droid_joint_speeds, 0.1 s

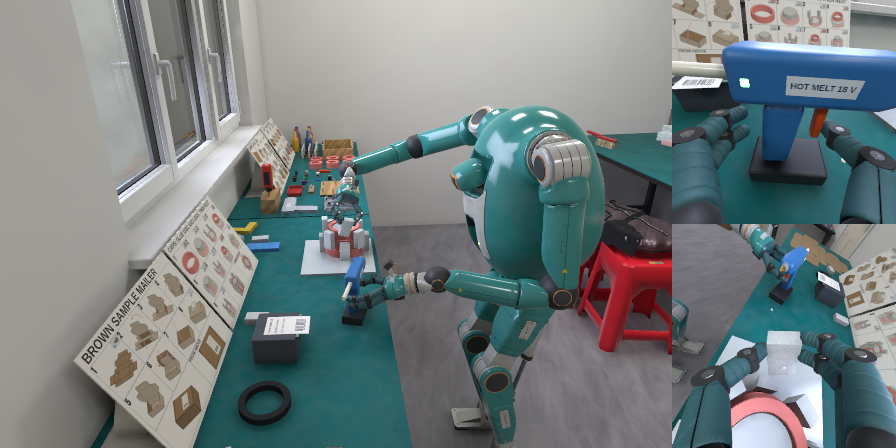R joints 51 58 -48 78 129 -60 -20, 511 -164 169, 6 85 -52, 89 19 41, 32, tips 0 -25 145, 12 26 146, -12 22 146. L joints 0 10 -11 108 7 -23 92, 502 173 85, 94 -23 -27, -23 -97 0, 78, tips 0 48 145, 12 -47 146, -12 -47 147. Torso joints 482. Base. Camera 545 1273 761, 0 -92 -39, -100 1 -4

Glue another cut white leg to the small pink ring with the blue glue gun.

[-0.09, -0.11, 0.07, -0.37, 0.35, -0.17, 0.34, 0.86, 0.000, -0.010, 0.005, 0.000, 0.011, 0.007, 0.000, 0.014, 0.009, 0.00, 0.00, 0.00, 0.00, 0.00, 0.00, 0.00, 0.41, 0.000, 0.000, 0.000, 0.000, 0.000, 0.000, 0.000, 0.000, 0.000, 0.000, 0.000, 0.000, 0.00]
